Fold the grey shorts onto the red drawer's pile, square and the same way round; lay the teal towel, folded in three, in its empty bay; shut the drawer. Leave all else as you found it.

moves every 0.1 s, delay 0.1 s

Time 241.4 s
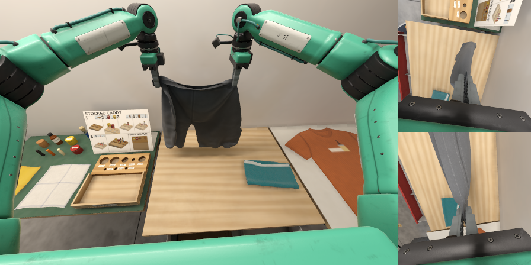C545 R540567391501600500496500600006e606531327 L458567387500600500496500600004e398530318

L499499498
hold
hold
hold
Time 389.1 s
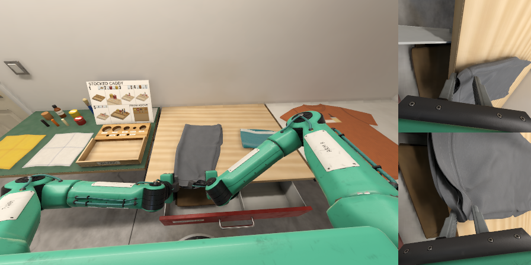C545 R513663329487581558495441581030e594578334 L474663325517579559494441581034e373606288

R501502498 L500502498500500500493
R501502497500500500493 L501501497500500500493
L501500497500500501493
R500499498501500500494 L501500498501500501493
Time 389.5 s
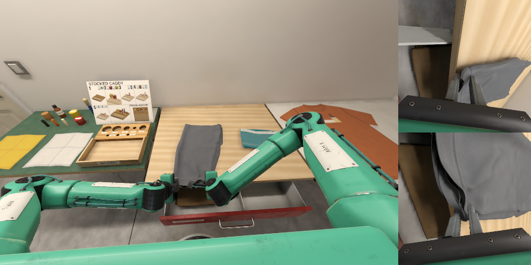C545 R513664329487581558495441581016e594579334 L474664325517579558494442581020e373606288

L500500499501500500494
R500499499500500500497 L500499499500500500496
L500499499500500500497
R501499500500500500497 L501499499500500500497
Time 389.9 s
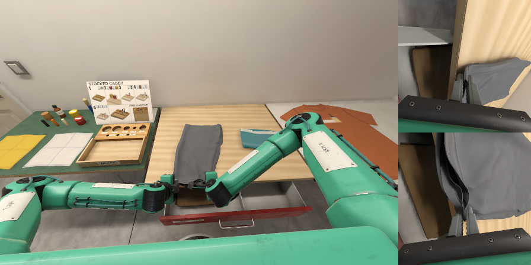C545 R513664329487580558495441581008e594580334 L474664325517579559495441581008e373607288

hold
hold
L500499500500500500497
L500499500500500500504
